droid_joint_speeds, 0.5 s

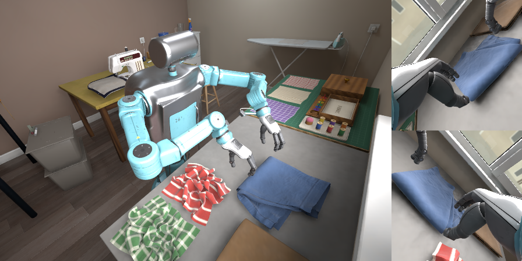R joints 96 31 -86 117 42 -87 82, 548 -78 896, 11 0 -99, 99 4 11, 61, tips 15 9 124, 21 85 125, 4 85 125. L joints 89 43 -76 114 47 -71 55, 574 121 896, 11 -3 -99, -94 31 -12, 56, tips 15 -13 124, 21 -84 125, 4 -84 126. Torso joints 202. Base. Camera 780 -563 1461, -57 58 -58, 75 66 -7

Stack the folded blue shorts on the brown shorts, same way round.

[-0.19, -0.06, -0.17, -0.15, -0.31, 0.14, 0.13, 0.45, 0.001, 0.001, 0.001, -0.001, -0.004, 0.001, 0.000, -0.006, 0.000, -0.23, -0.13, -0.12, -0.10, -0.43, 0.05, 0.27, 0.43, 0.000, 0.006, 0.000, 0.000, 0.003, -0.001, 0.000, 0.002, 0.000, 0.001, 0.000, 0.000, 0.000]
